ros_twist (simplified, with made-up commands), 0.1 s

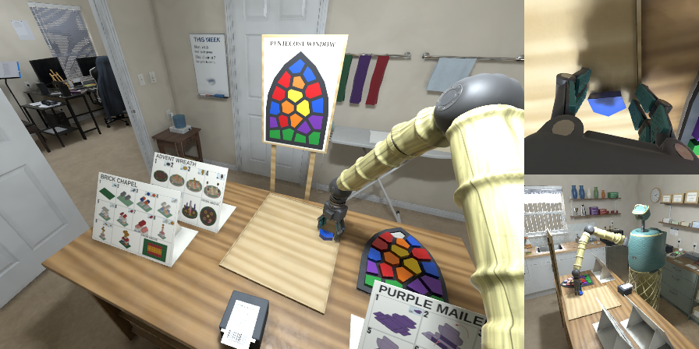R 799 -304 897, 0 0 -100, -77 -63 0, 75. Base. Head 0 33. Camera 139 -1 1626, 83 0 -55, 0 -100 0

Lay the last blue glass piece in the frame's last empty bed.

twist: {linear: {x: 0.000, y: 0.000, z: 0.000}, angular: {x: 0.00, y: 0.00, z: 0.00}}
gripper: {position: 0.075}
cmd_vel: {linear: {x: 0.000, y: 0.000}, angular: {z: 0.00}}
head: {pan: 0.00, tilt: 0.00}
